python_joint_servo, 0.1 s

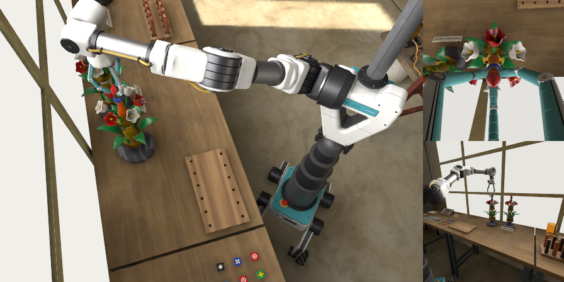R joints 129 20 97 57 -130 -93 -89, 355 -725 399, 0 0 -100, 97 23 0, 23, tips 0 -17 198, 15 8 198, -16 9 199. Torso joints 403. Base. Camera 810 -116 1289, -43 -23 -87, -49 87 1
arm.servo_j([2.246, 0.348, 1.694, 0.995, -2.274, -1.618, -1.560])
arm.gripper.move(0.023)
arm.move_thumb(0.000, -0.017, 0.198)
arm.move_index(0.015, 0.008, 0.198)
arm.move_middle(-0.016, 0.009, 0.199)
torso.move(0.403)
base.move(0.000, 0.000, 0.000)

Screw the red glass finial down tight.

arm.servo_j([2.203, 0.352, 1.629, 0.988, -2.193, -1.654, -0.986])
arm.gripper.move(0.008)
arm.move_thumb(0.000, -0.007, 0.196)
arm.move_index(0.001, 0.000, 0.193)
arm.move_middle(-0.002, 0.000, 0.194)
